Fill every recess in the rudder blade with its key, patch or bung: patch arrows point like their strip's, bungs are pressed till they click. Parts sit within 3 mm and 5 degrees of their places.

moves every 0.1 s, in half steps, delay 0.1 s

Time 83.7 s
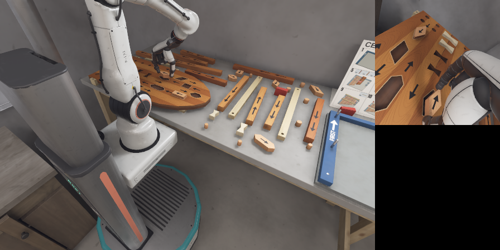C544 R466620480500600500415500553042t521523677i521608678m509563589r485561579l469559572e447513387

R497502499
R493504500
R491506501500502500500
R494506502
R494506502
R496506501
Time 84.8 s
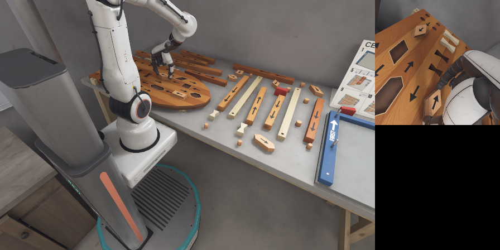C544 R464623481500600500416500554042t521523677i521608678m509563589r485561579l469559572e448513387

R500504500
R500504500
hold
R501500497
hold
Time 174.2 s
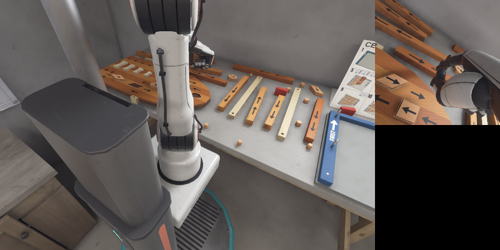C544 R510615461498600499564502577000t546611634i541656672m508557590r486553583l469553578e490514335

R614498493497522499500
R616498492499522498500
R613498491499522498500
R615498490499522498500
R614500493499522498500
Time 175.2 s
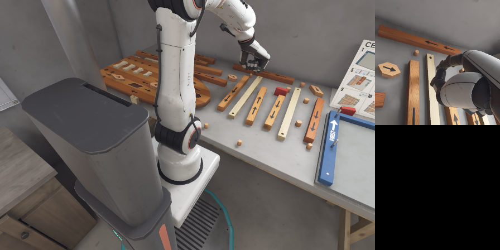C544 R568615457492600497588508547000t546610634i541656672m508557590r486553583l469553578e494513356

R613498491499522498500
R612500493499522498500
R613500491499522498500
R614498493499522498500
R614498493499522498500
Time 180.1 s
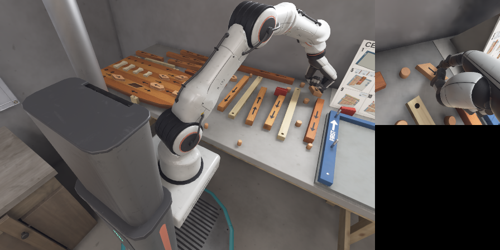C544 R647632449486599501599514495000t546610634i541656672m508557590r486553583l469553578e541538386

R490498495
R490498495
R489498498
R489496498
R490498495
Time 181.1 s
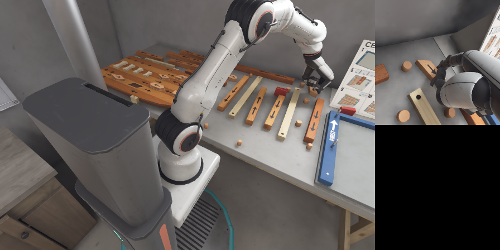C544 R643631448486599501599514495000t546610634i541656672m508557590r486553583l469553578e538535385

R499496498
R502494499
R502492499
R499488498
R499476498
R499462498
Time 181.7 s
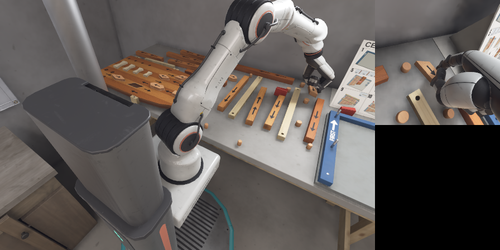C544 R643630448486599501599514495000t546610634i541656672m508557590r486553583l469553578e538535385

R499458498
R497460499
R497472499
R499484498
R499494498
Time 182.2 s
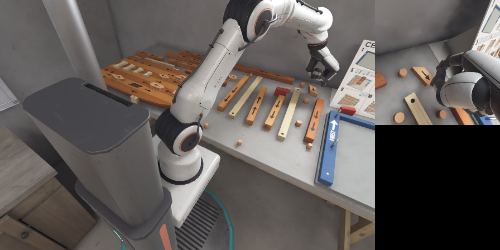C544 R643621448486599501599514495000t546610634i541656672m508557590r486553583l469553578e536533383

hold
hold
R497490499
R497482499501500497500
R497474499500500493500
R496472498499500491500
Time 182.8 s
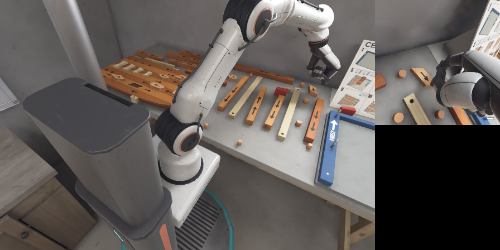C544 R643618448487599501599513495000t546610634i541656672m508557590r486553583l469553578e536533383

R494480502498500489500
R492492503500500488500
R492500503500500488500
R493498500501502490500
R493498500500500493500
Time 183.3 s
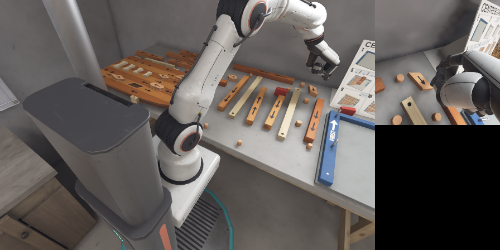C544 R643615448497600500600503495000t546610634i541656672m508557590r486553583l469553578e531529382

hold
hold
hold
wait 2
Rt500491511i497499501m500500501
Rt496463533i490497503m501501505r500501502
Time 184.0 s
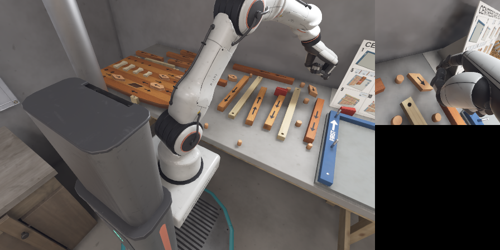C544 R642615449500600500600500495000t546610634i541656672m508557590r486553583l469553578e529528381

Rt486411544i487494504m501501508r500500502l501501502
Rt482398529i488493503m501503512r500502507l501501504
Rt481422508i490494502m500504510r500501505
Rt487458495i494498500m500503506r500501504l501500502
Rt493481495r500501502l501500502
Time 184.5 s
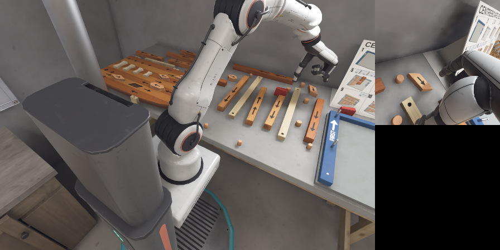C544 R642615449500600500600500495081t528503680i524649676m509560603r486555589l470554581e529528381

Rr500501502l501501502
Rr500501502
Ri500503499r500501502l500501501
Rl500501501
hold
Rt500512502i500493501
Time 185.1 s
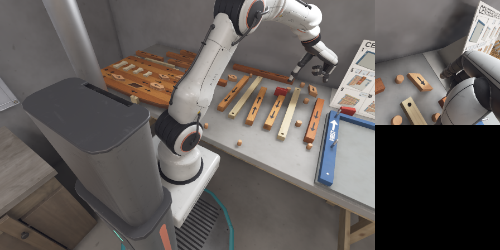C544 R642615449500600500600500495099t521484675i521647677m509562605r486557593l470555584e530528381

R500498500500502500500t500517502i500488502
R503498501t500516501i500489500
R507498503500504500500t500511500i500495498
R509498503500504500500t500511500
R510498505500504500500t500513500i500495499
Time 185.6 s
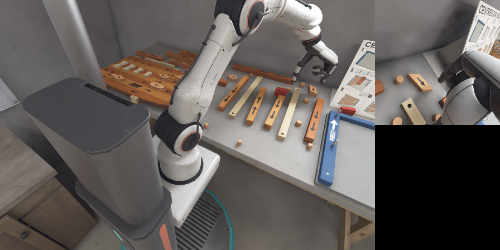C544 R643615449500600500600500493072t521503677i521631679m509562605r486557593l470556585e530529382

R512498504500506500500t500511500i500489500
R512498504499506498500t500510500i500487500
R510498505499506498500t500509500i500488500
R512498507502506499500t500509500i500488500
R513498506500506500500t500508500i500488500
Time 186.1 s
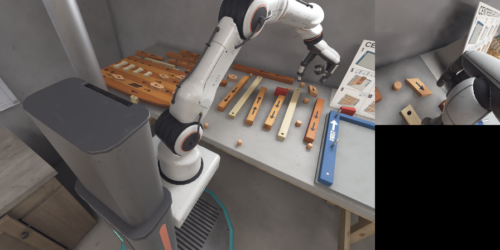C544 R646615451500600500599500488047t521521677i522616678m509562605r486557593l470556585e534532385

R512496504500506500500t500497500i500498500
R510498505500506500500t500503499i500496499m500500499r499501499l500500499
R510498505500506500500t500501500i500498500m500500501r499500501l500499500
R510500505500506500500t500505500i500496500l500500501
R512498504501506497500t500504500i500497500m500500501r500500501
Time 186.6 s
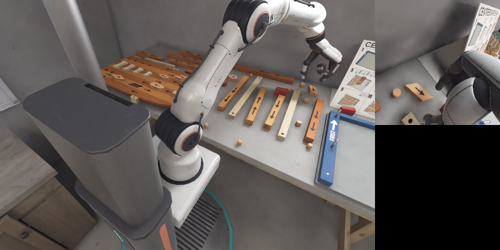C544 R650615452499600500598501482036t521527676i522606678m509562605r486557593l470555584e537536388

R512496504m500500499l501500500
R510498505500504500500t501508499i501492499m500500496r500501497l501501497
R513498506500506500500t501500500i499500500m500501500r500501500l500500499
R512500504500508500500t500504500i500496500m500501500r500500499l500500499
R510498505500506500500t499497501i499502501m500500502r500500502l500499501
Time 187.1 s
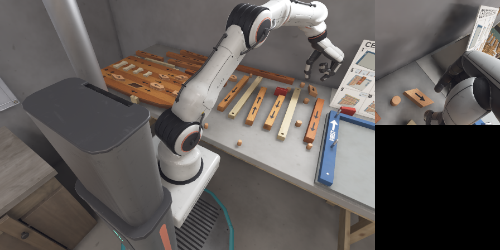C544 R654615454500600500597500477026t522534676i522600677m509562603r486557592l470556583e540541391

R510498505500506500500
R512498504500506500500r500500501
R512498504500506500500t500499500
R512502504
R510514505499504498500
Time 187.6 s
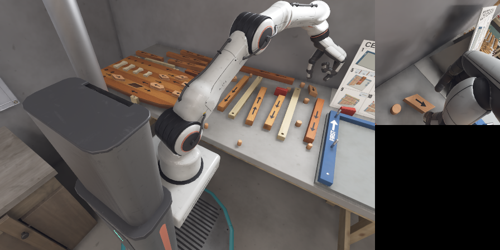C544 R658615456499600500596501471030t521531677i522602678m509561605r486557594l469555584e544547394

R510526505499506498500
R509538506502506499500
R506536501
R502522499
R499508498
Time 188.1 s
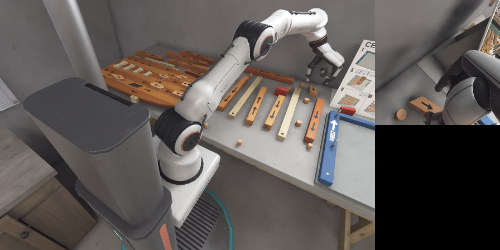C544 R660623457500600500594500467030t521531677i522602678m509561605r486557594l469555584e547552397

hold
hold
hold
R497508499t500506500i500494500
R496518498
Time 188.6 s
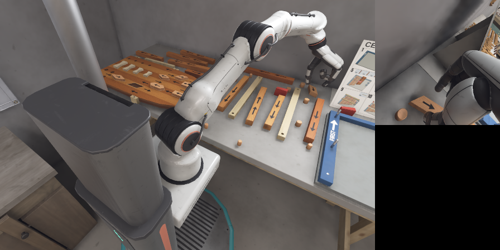C544 R661624457500600500594500467030t521531677i521602678m509561605r486557594l469555584e547552397

R498528497t500506500i500494500
R499528498500502500500t500505500i500494500
R499524498t500505500i500494500
R497514499t500505500i500493500
R499504498t500505500i500493500
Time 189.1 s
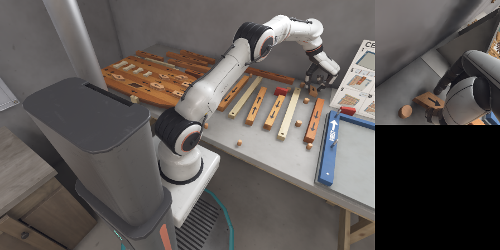C544 R660632457500600500594500466015t521541677i522592679m509561605r486557594l469555584e548553398

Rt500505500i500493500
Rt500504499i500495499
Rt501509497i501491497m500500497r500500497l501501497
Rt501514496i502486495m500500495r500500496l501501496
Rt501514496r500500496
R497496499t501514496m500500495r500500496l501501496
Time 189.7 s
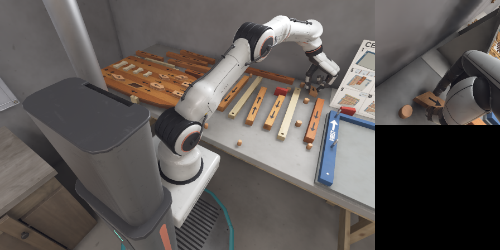C544 R660632457500600500594500466012t521542677i522589678m509562602r486557591l470556582e548553398

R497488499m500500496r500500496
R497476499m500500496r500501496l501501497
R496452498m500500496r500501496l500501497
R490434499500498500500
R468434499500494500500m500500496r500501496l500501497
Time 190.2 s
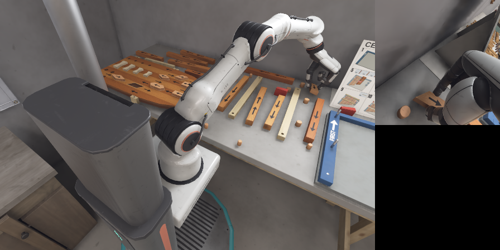C544 R660629457500600500594500466011t521543676i522589678m509562596r486558586l470557577e547552397

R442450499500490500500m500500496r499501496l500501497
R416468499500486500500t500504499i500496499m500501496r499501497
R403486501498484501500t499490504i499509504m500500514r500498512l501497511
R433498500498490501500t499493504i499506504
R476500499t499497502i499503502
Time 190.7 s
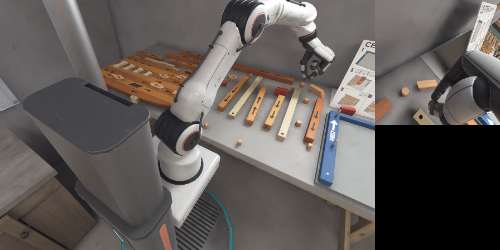C544 R643616457501600500597500476000t522554674i523578676m509562594r486558584l470557576e534536390

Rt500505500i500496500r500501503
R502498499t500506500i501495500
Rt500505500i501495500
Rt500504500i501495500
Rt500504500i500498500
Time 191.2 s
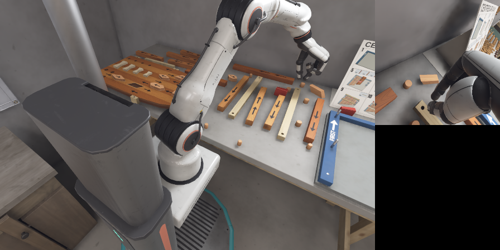C544 R640616458500600500597500478000t521554677i523578678m509562606r486557594l470556585e532534390

Rt510506500i499509503m499499503
Rt541521492i497549503m498505530r500496511l500500503
Rt562541474i503592486m496554569r496521558l498503529
Rt555558453i509603464m497630550r489589574l487540560
Rt521564443i511577458m499639506r490637535l473602542
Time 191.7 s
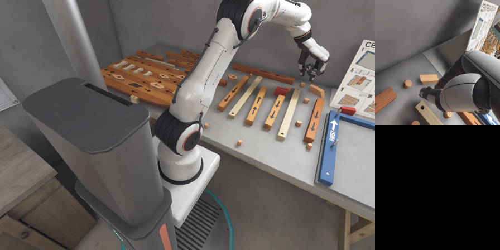C544 R640616458500600500597500478000t551569673i521607683m508563628r486554603l470555588e532534390

Rt494550453i512537471r494614489l476606507
Rt492523477i508512488m501523485l484565480
R497498499t492506497i505503497r500512490
Rt495492512i503488511m500450524r501479513l499497501
Rt486483521i503472523m501377507r506408521l506461519
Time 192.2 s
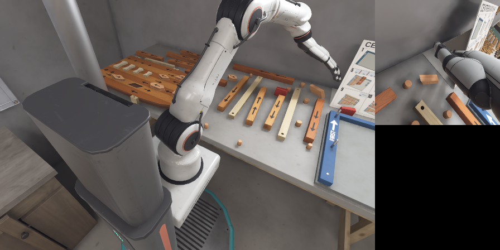C544 R640616458500600500597500478039t585644607i538701642m506707655r475697648l442667629e532534390

Rt475474522i503465524m502360445r510364473l520403503
Rt470479513i502477514m502414417r508393423l524396453
Rt478486505i500484508m501476441r505455425l514435433
Rt490497498i500491504r501495465l508486453
Rt499496501m500500491r500500491l504502484
